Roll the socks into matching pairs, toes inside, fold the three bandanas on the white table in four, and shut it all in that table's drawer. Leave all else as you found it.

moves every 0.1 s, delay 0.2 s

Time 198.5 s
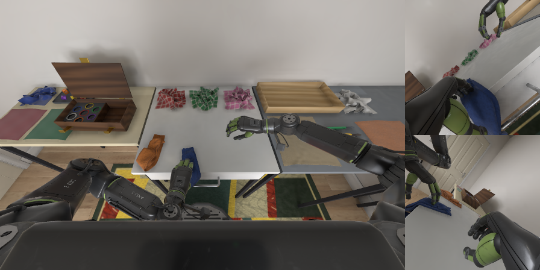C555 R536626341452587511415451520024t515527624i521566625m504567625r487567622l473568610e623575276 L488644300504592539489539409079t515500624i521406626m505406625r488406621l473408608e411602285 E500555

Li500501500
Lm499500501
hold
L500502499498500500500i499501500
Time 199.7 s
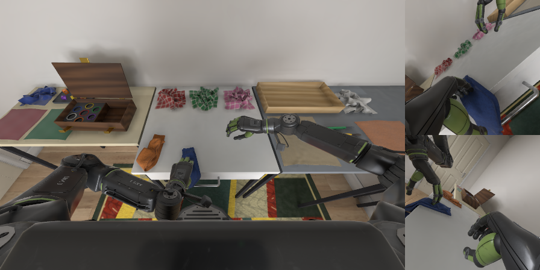C555 R536626341452587511415451520024t515527624i521566625m504567625r487567622l473568610e623575276 L488642300502599517489517402079t515500624i521406625m504405625r488406621l473408608e409598288 E500555

L499496501484500502500
L499499500490501501500m500503500
hold
L499502498
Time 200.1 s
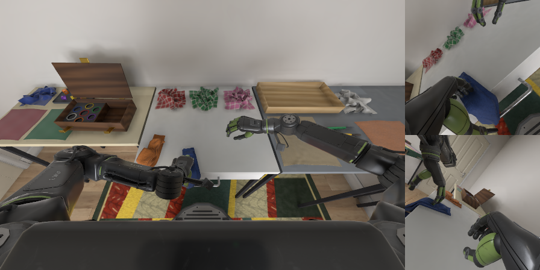C555 R536626340452587511415451520024t515527624i521566625m504567625r487567622l473568610e623575276 L488639300500600493489493401079t515500624i521406625m504406625r488406621l473408608e409593292 E500555

Lm501501501
Lt500497500i501504500m501504501r500503500l500503501
L500501504495499501500t500487500i500513500m500513500r500513500l500513501
L501500511489497502500i500513500m500512500
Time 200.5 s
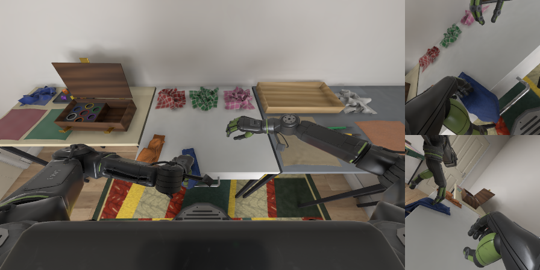C555 R536626340452587511415451520024t515527624i521566625m504567625r487567622l473568610e623575276 L488639300500600490488490401078t515500624i521407625m504407625r488406621l473408608e409593292 E500555

L501500515489496502500t500488500i500513500m500512500r500512500
L502501515494497501500t500489500i500512500m500512500r500512500l499508499
L502502514499497500500t500490500i500510500m500510500r500512500l500504500
L501502514501496500500t500491500i500504500m500504500r500505500l500505500
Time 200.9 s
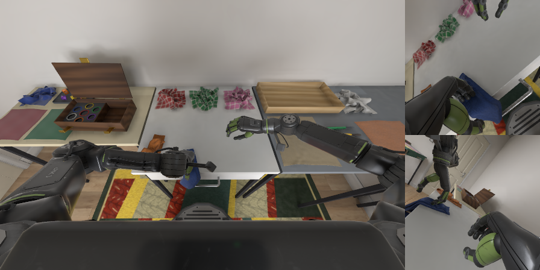C555 R536626340452587511415451520024t515527624i521566625m504567625r487567622l473568610e623575276 L488638305498598478492478403049t515486624i521423625m504422625r488420621l473422609e410591294 E500555

L501501514500496500500t500497500i500502501m500502501r500504500
L502501514500496500500t500497500l500502500e504495506
L502502514500497500500t500497499i500502500m500501500r500507500l500506500
L501502514501497500500t500498500i500499500r500504500l500504500
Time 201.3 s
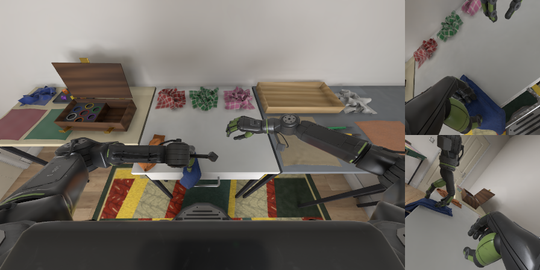C555 R536626340452587511415451520024t515527624i521566625m504567625r487567622l473568610e623575276 L489638311499597478497478403032t515477624i521431625m504430625r488429621l473427609e412591296 E500555

L501502514501496500500r500499500l500499500
L501502514500496500500
L501502514500497500500i500497500m500499501l500497500
L501502514500497500500
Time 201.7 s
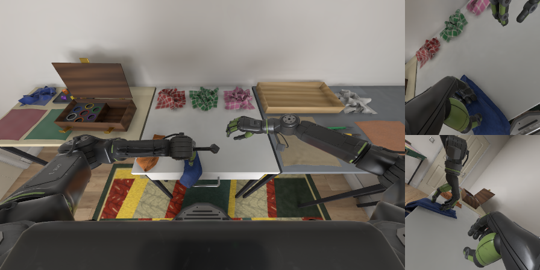C555 R536626340452587511415451520024t515527624i521566625m504567625r487567622l473568610e623575276 L490639317500598478503478402028t515475624i521433625m504431625r488432621l472430609e413590297 E500555

L501503514500496500500
L501503514500496499500i500496501m499498501
L501503514500497499500
L500503513500497500500
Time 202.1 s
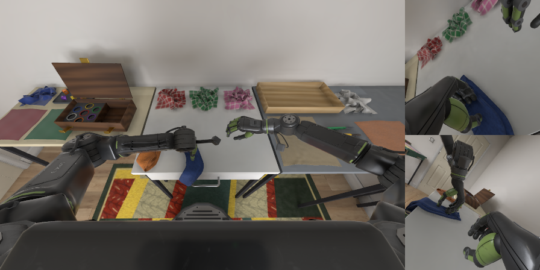C555 R536626340452587511415451520024t515527624i521566625m504567625r487567622l473568610e623575276 L491639324501598478508478403028t515476624i521432625m504432625r488430621l472428609e415589299 E500555

L500503512500496500500i501496501m500497501
L500503511500496500500
L501503511500496500500i501495501
L501503511500497500500m500497501e505496505
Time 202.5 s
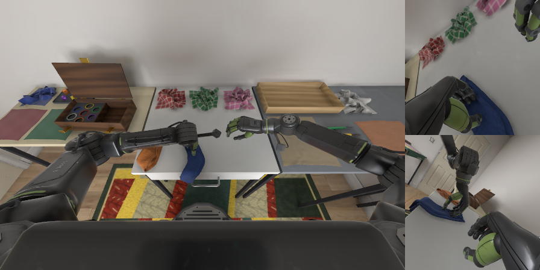C555 R536626340452587511415451520024t515527624i521566625m504567625r487567622l473568610e623575276 L492639330502598478513478403029t515475624i521432625m504432625r488430621l472428609e417589300 E500555

L500504510500497500500
L500504510500496500500i500495501m500497501
L500503507
hold
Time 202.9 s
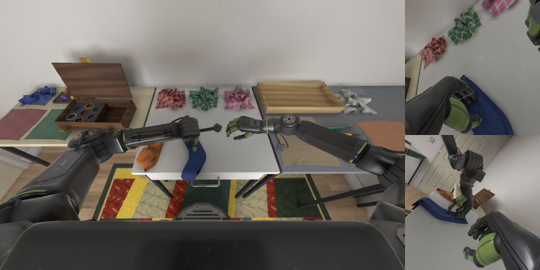C555 R536626340452587511415451520024t515527624i521566625m504567625r487567622l473568610e623575276 L492639335503598479517478404029t515475624i521432625m504431625r488430621l472428609e419588302 E500555

Li500495501m500497501
hold
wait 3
L499504503500498500500
L500504507500496500500m501498501
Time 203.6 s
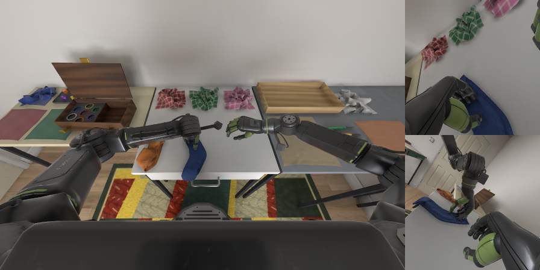C555 R536626340452587511415451520024t515527624i521566625m504567625r487567622l473568610e623575276 L493639336504598479519479404030t515475624i521431625m504430625r488430621l472428609e421588302 E500555

L500504509500495500500
L500504509500495500500
L500503510500495500500
L499503509500496500500
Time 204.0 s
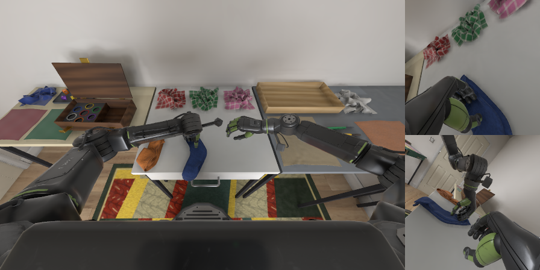C555 R536626340452587511415451520024t515527624i521566625m504567625r487567622l473568610e623575276 L493639340505598480524479405030t515475624i521431625m505431625r488430621l472428609e422588303 E500555

L499504507500497500500m499498501
L499504504500497500500m499498500
hold
hold
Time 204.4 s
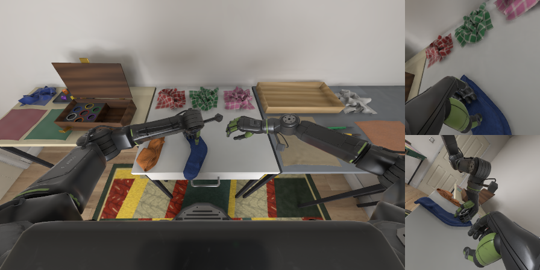C555 R536626340452587511415451520024t515527624i521566625m504567625r487567622l473568610e623575276 L493639344506598480530479407030t515475624i521430625m504431626r488430621l472428609e424588304 E500555

Li501496501
hold
L499502498t500506500i501489501m500492501r500494500l500494500
L499495497501502500500t500508500i501486500m500489501r500493500l500492500
L499487495502503501500i500486500m500489500
L499482493503504501500m500495500r500497500
L499482491504505501500i499503500m500502500
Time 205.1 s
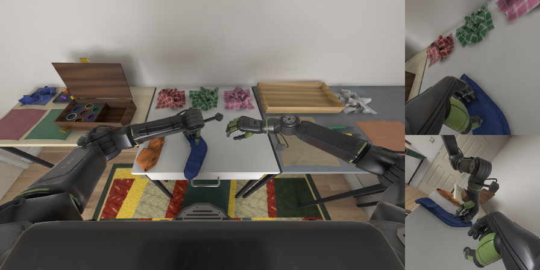C555 R536626340452587511415451520024t515527624i521566625m504567625r487567622l473568610e623575276 L494638344506598481530480407041t515480624i522423626m504424626r488425622l472423609e425588304 E500555

L498486487504507501500i499506500m500504500e492491502
L498490483504510501500i500506500
L498492478505514500500
L496494472505516500500
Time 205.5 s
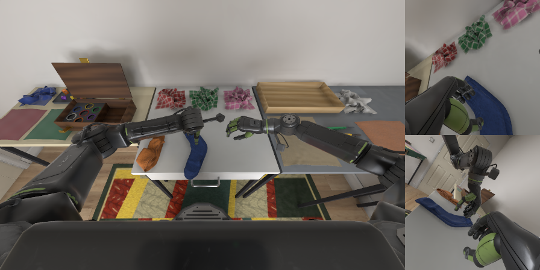C555 R536626340452587511415451520024t515527624i521566625m504567625r487567622l473568610e623575276 L493630340503599486523486404048t515483624i521420626m504421626r488423621l472420609e422585304 E500555

L495495466505516500500
L494496463505516500500
L494498464505516500500e481496492
L493500467505516500500
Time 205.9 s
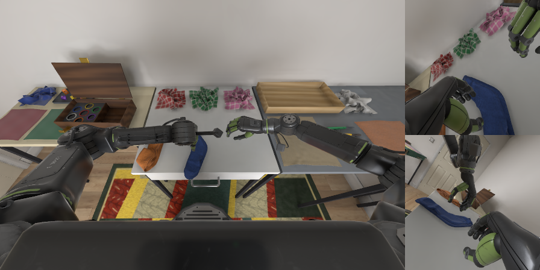C555 R536626340452587511415451520024t515527624i521566625m504567625r487567622l473568610e623575276 L492627329500600494501494400046t515484624i521423626m504422626r488423621l472420609e415584302 E500555

L493502471504514499500
L492504474503513499500
L492505477503511499500
L493506479502510499500
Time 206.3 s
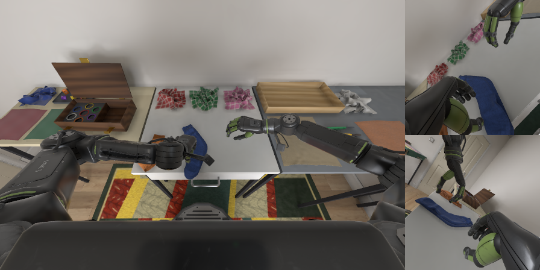C555 R536626340452587511415451520024t515527624i521566625m504567625r487567622l473568610e623575276 L490626315500600501478501402046t515484624i521423626m504423626r488423621l472420609e407583297 E500555

L493506481502509499500
L494506484502507499500
L496504491501504499500
L498502497500502500500
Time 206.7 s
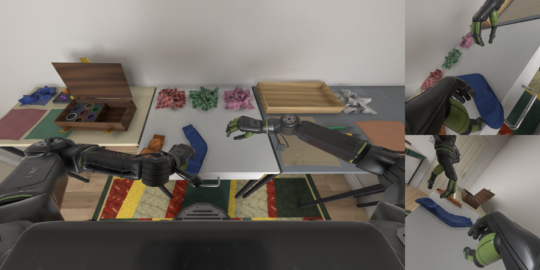C555 R536626340452587511415451520024t515527624i521566625m504567625r487567622l473568610e623575276 L487628307502600505463505407046t515484624i521423626m504423626r488423621l472420609e400584291 E500555

Le500495503
hold
hold
L502504496502499499500t500501500i500499500m500499500r500498500l500499500
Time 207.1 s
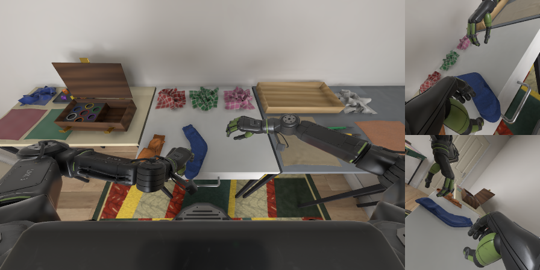C555 R536626340452587511415451520024t515527624i521566625m504567625r487567622l473568610e623575276 L486629305503600506459506409046t515484624i521423626m504423626r488423621l472420609e398583290 E500555

L504506493503498499500
L503505494r500499500
hold
hold
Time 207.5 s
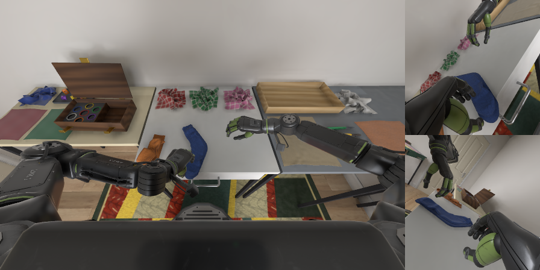C555 R536626340452587511415451520024t515527624i521566625m504567625r487567622l473568610e623575276 L487630303503600508461508408047t515484624i521422626m504422626r488421621l472420609e399586290 E500555

L501505499501499499500
L504508499
L505510497
L505511497501498500500
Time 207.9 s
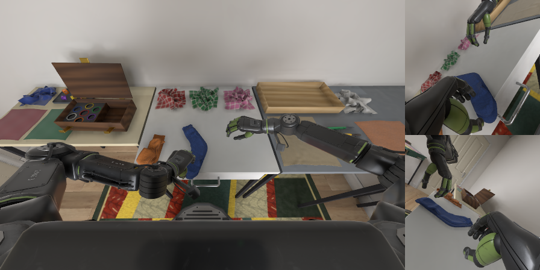C555 R536626340452587511415451520024t515527624i521566625m504567625r487567622l473568610e623575276 L488631303504600509462509408048t515484624i521422626m504422626r488421621l472420609e400587289 E500555

L503512496502497499500
L501512494503498499500
L499512491506498498500
L497512488510498496500e497511487
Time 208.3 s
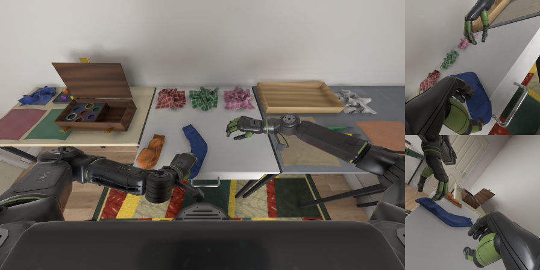C555 R536626340452587511415451520024t515527624i521566625m504567625r487567622l473568610e623575276 L490635302504599510464511407048t515484624i521422626m504422626r488421621l472420609e402591288 E500555

L496511490511498495500
L497511494511499496500
L498511496510499497500
L499509497508499497500
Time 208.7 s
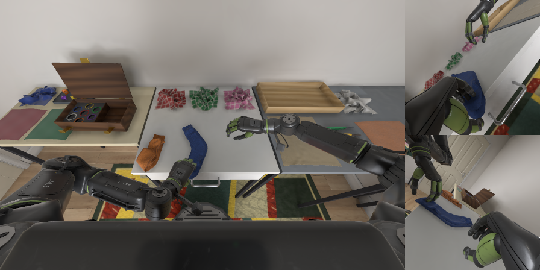C555 R536626340452587511415451520024t515527624i521566625m504567625r487567622l473568610e623575276 L489640299508597523468524409048t515484624i521422626m504422626r488421621l472420609e402596283 E500555

L500506498505499498500
hold
hold
L499503499501501499500t500494500i500507500m500506500r500506500l500505500
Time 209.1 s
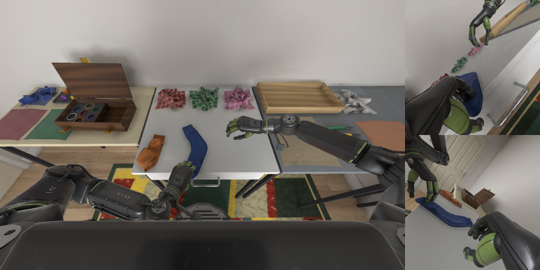C555 R536626341452587511415451520024t515527624i521566625m504567625r487567622l473568610e623575276 L489643299512593534470536412048t515484624i521421626m504421625r488421621l472420609e401599279 E500555

L500504500504501499500t500488500i500513500m500512500r500512500l500511500
L500504501505501498500t500488500i500513500m500512500r500512500l500511500
L500504501505500498500t500489500i500515500m500513500r500512500l500511500
L499505500504500499500t500491500i500509499m500501499r500505500l500505500
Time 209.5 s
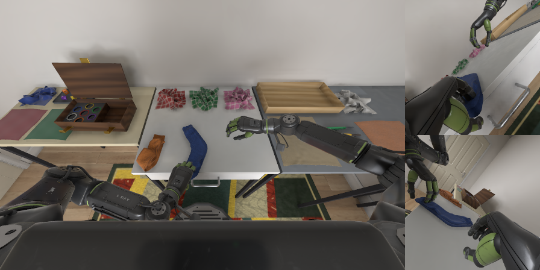C555 R536626341452587511415451520024t515527624i521566625m504567625r487567622l473568610e623575276 L489643299513591538470540413039t515479625i521426626m504424626r488427622l472425609e401600278 E500555

L499505500503500499500t500497500i500504499r500505500l500506500
L499505501502500499500t500497500r500503500
L500504502502500500500t500497499i499510498m500505500r500506500l501506500
L500503502t501490496i499513497m501508499
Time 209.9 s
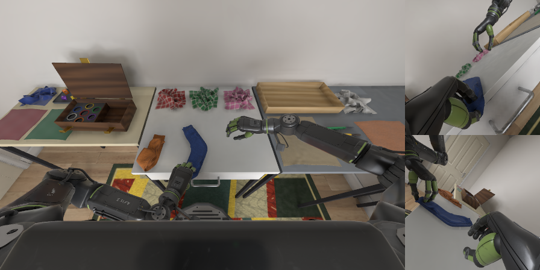C555 R536626341452587511415451520024t515527624i521566625m504567625r487567622l473568610e623575276 L490642300516588545471548417021t515468625i522434627m504430625r487437622l472435609e401601277 E500555

L500502502t501486494i499514496m501509498
L500503502i499512497l500502500
L500503502m500503499r500501500e501498506
L499502501498500501500t499512504i500498501m500501502r500497500l500497500
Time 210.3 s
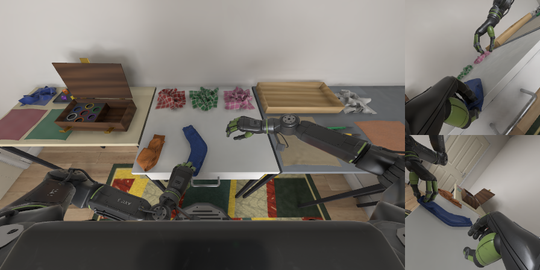C555 R536626341452587511415451520024t515527624i521566625m504567625r487567622l473568610e623575276 L490642301517586548472550418007t516460622i521440625m504436624r487442622l473440609e401601277 E500555

L499503501m500501502
Lt500504502i500502499m500498501r500501500l500501500
Lt500501501i501500500m499500500r500501500l500502500
L499501499500500500500t501496499i500503499m500501500r500504500l500504500
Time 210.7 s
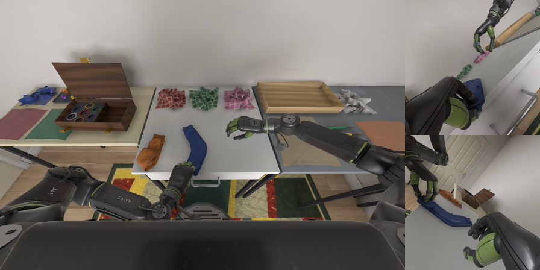C555 R536626341452587511415451520024t515527624i521566625m504567625r487567622l473568610e623575276 L491641302516587546471549418011t515466624i521440626m504439625r488441622l473439610e401600278 E500555

Lt501492498i500505499m500503500
Lt501487496i499508498m500504499
hold
Lm500503499r500502500l500501500
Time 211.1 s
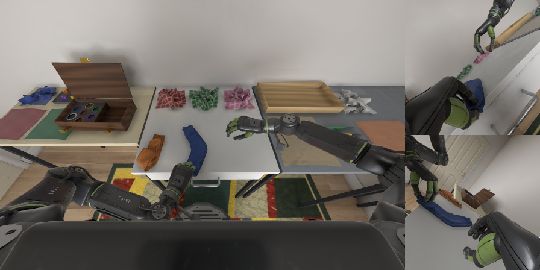C555 R536626341452587511415451520024t515527624i521566625m504567625r487567622l473568610e623575276 L491641302517587547471550418008t515464623i521442625m504439625r487444622l473442610e401600278 E500555

Lt499506502i501497500m500499501r500497500l500498500
Lt499508502r500495500l500495500
Lt499509502i501497500
Lt500505501i500498500
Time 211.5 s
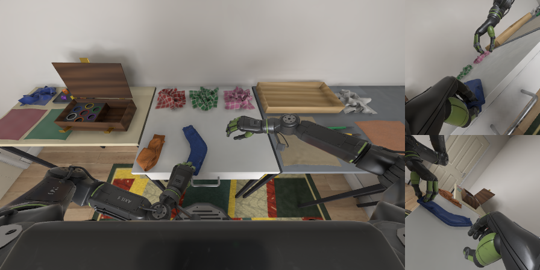C555 R536626341452587511415451520024t515527624i521566625m504567625r487567622l473568610e623575276 L491641302517587547471549418005t515462623i521442625m504441625r487444622l473442610e401600278 E500555

Lt500500501i500498501
Lt500498500
Lm500499501
hold
Li500501500
L500502500
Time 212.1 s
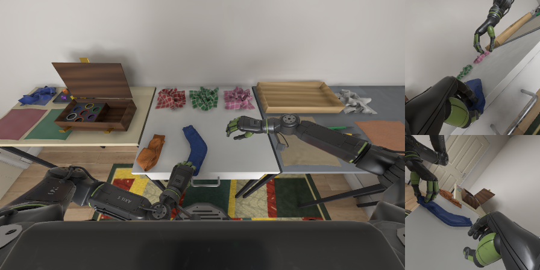C555 R536626341452587511415451520024t515527624i521566625m504567625r487567622l473568610e623575276 L491641302516587547471549418011t515466624i521439626m504440626r487440622l472438610e401600278 E500555

hold
L499502500499500500500t500509500i499491499m500490500r500491500l500492500
L499503498497500501500t500518500i499480499m500480499r500488500l498483500
L498503498495499502500i499478498m501478498l499484500
L499501498494499503500i500489500m500487499r500489500l501490499
L499500499493500502500i501500500m500499500
L500500499494500502500m500504501
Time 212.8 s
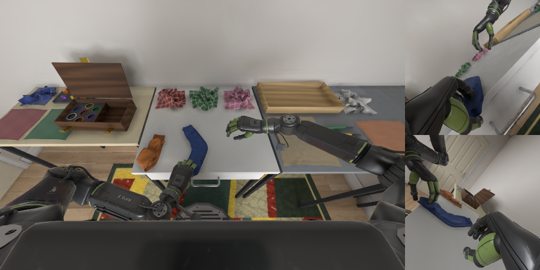C555 R536626341452587511415451520024t515527624i521566625m504567625r487567622l473568610e623575276 L490642301514590542471544415047t515482625i520420625m504420625r487429622l471422610e402600278 E500555

L499501499496500501500m500504501
L500501499497500501500
hold
L500502500m500501500
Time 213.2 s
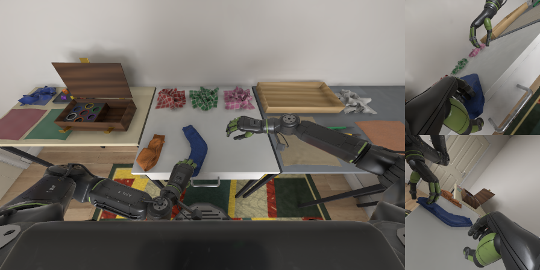C555 R536626341452587511415451520024t515527624i521566625m504567625r487567622l473568610e623575276 L490642301512593535470537412047t515484624i521422625m504422625r487422622l473420609e402599280 E500555

hold
hold
L499503500m500501500
Li500501501
L500503501501500499500
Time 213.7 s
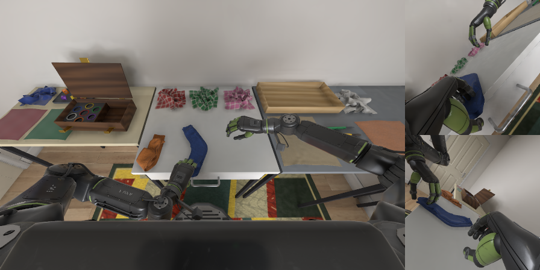C555 R536626341452587511415451520024t515527624i521566625m504567625r487567622l473568610e623575276 L490642301511593534470536412047t515484624i521422625m504422625r487422622l473420609e402599280 E500555

L500504501502500499500
L499504500502500500500
L499503500501500500500m499501500
Li499500500
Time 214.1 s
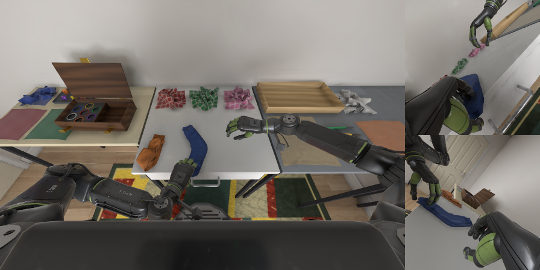C555 R536626341452587511415451520024t515527624i521566625m504567625r487567622l473568610e623575276 L490642302513592536470538412046t515484624i521423626m504423625r487422622l473420609e402599280 E500555

L499503500
hold
L499504499502500500500i500500499
L498506499506500498500
L498507499511499496500m501500500e500505494
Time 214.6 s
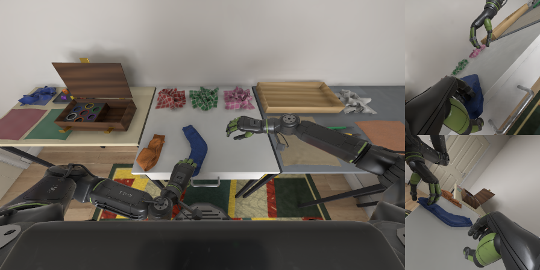C555 R536626341452587511415451520024t515527624i521566625m504567625r487567622l473568610e623575276 L491643302513592537470539413046t515484624i520423626m503423625r487422622l473420609e402599279 E500555

L498508499513499496500
L499507499511500496500i501500500
hold
hold
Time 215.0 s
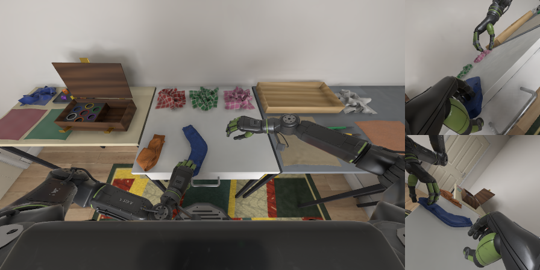C555 R536626341452587511415451520024t515527624i521566625m504567625r487567622l473568610e623575276 L490644302516585550473553419046t515484624i520423625m504423625r487422622l473420609e402602277 E500555

L500503500500500500500i500500501
hold
hold
L500503500503501499500t500495500i500505500m500505500r500505500l500506500
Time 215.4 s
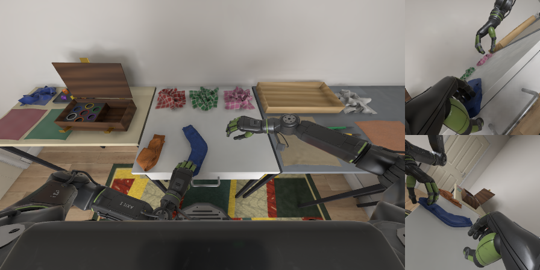C555 R536626341452587511415451520024t515527624i521566625m504567625r487567622l473568610e623575276 L491644302518582554474557422047t515484624i521422625m504422625r487422622l473420609e402602276 E500555

L500503501507501498500i500506500
L500503501508500497500t500495500i500506500r500505500
L500503501507500497500t501500500i500502500m499500500r500505500l500503500
L500503501505500498500t501495499i500504499m500501500r500505500l500504500
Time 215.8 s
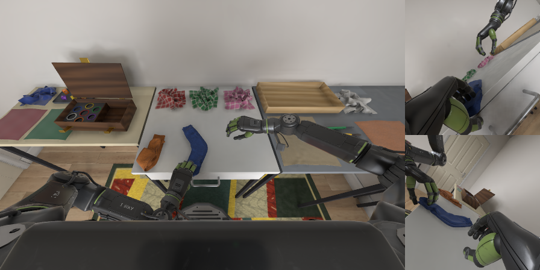C555 R536626341452587511415451520024t515527624i521566625m504567625r487567622l473568610e623575276 L491644303520579558474562426041t515481624i521424626m504425625r487425622l473425609e402603275 E500555

L500503501504500499500t500498500m500503500r500501500l500500501
Lt500494499i500505499m500502500r500503500l500502500
L500502499500500500500t500490498i500508499m500503499l500502500
L499500499495500501500t500499500i500501500m500501500
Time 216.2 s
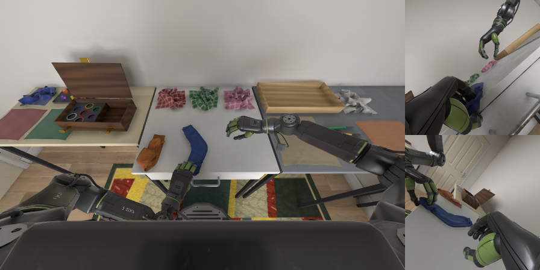C555 R536626341452587511415451520024t515527624i521566625m504567625r487567622l473568610e623575276 L491644304522573565476569431035t515477624i521427625m504427625r487430622l473429609e403604274 E500555

L499499499490500503500t500496500i500503500m500502500r500502500l500502500
L499500500492500503500t499507501i500500501r500497500l500497500e498494507
Lt500505501r500496499l500496500
Li500501500
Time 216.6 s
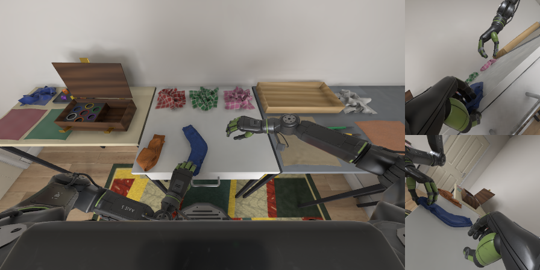C555 R536626341452587511415451520024t515527624i521566625m504567625r487567622l473568610e623575276 L491644304521577560475564427029t515473624i521429625m504428625r487432622l473430609e402603275 E500555

Lr500499500
Lt500498500i500504499l500501500
L500501500495500502500t500495500i500506500m500505501r500504500l500505500
L500499501489500504500m500505500r500505500
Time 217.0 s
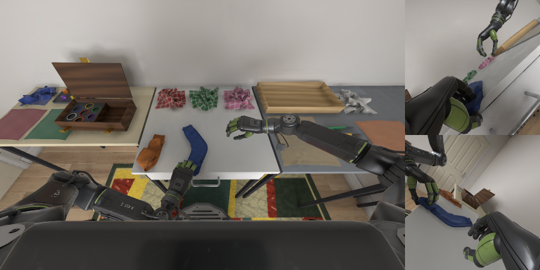C555 R536626341452587511415451520024t515527624i521566625m504567625r487567622l473568610e623575276 L491644304520579558474562426034t515477625i521428626m504428625r487428621l473427609e402603276 E500555

L500497502485500505500m500505500
L500498503482500506500t500496499i500504499m500502499r500506500l500505500
L500498503481500507500t500492498i500506498m500503499r500506500l500505500
L500498501481500507500t499500500i500503499m500503500r501500500l500499500e505488519
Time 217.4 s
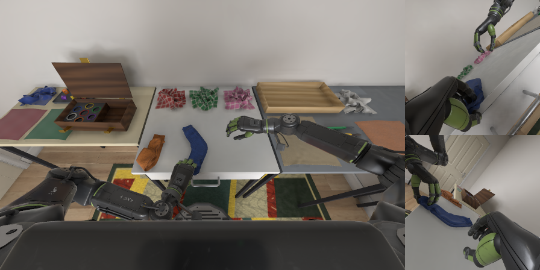C555 R536626341452587511415451520024t515527624i521566625m504567625r487567622l473568610e623575276 L491642304516588545472548417026t515473625i521432626m504431626r487433622l472432609e402601278 E500555

L500499501482500507500t500502501r500497500l500497500
L500499501482500507500t500504501m500503500r500497500
L500499501481500506500
L500500501481500506500t500501500
